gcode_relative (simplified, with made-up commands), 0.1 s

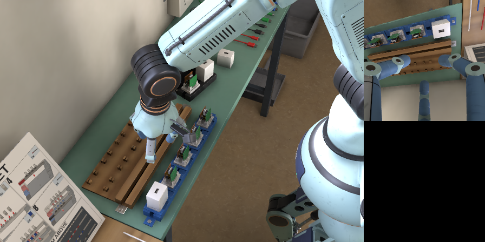R 422 197 203, 8 -11 -99, 82 57 0, 52, tips 0 -34 146, 30 17 146, -30 17 146. Base. Camera 215 805 1031, 15 -63 -76, -97 -23 0

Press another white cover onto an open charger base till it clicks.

G91 G1 X5.3 Y-23.3 Z2.5 A0.1 B0.4 C2.5 S52.3
